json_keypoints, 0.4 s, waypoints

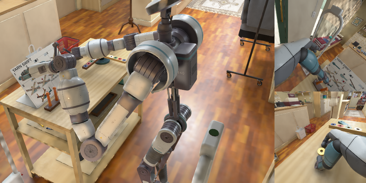R 979 -277 1, 53 13 -84, 28 -96 3, 28, tips 25 25 133, 25 92 135, 8 54 93. L 619 341 382, 70 -44 -57, -47 -87 10, 119, tips 21 14 152, 30 -130 154, 6 -130 154. Base. Camera -439 1159 1182, 38 -70 -61, -88 -48 1
{"right": {"points": [915.8, -292.5, 101.3, 972.5, -254.2, -0.2, 986.0, -299.9, 1.4], "thumb": [24.6, 24.9, 132.9], "index": [24.6, 91.5, 134.8], "middle": [8.2, 54.5, 92.5]}, "left": {"points": [535.5, 394.0, 450.5, 586.0, 280.3, 389.2, 652.0, 401.9, 375.7], "thumb": [21.4, 13.6, 151.9], "index": [29.9, -129.6, 153.6], "middle": [5.8, -130.1, 154.5]}, "base": [0.0, 0.0, 0.000]}

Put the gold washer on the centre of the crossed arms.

{"right": {"points": [915.8, -292.2, 100.3, 973.8, -258.6, -1.1, 984.8, -295.8, 0.3], "thumb": [23.7, 29.9, 132.9], "index": [25.4, 83.8, 134.8], "middle": [8.2, 54.4, 93.3]}, "left": {"points": [535.8, 393.7, 450.6, 586.3, 280.0, 389.3, 652.3, 401.6, 375.8], "thumb": [21.3, 13.5, 151.9]}}
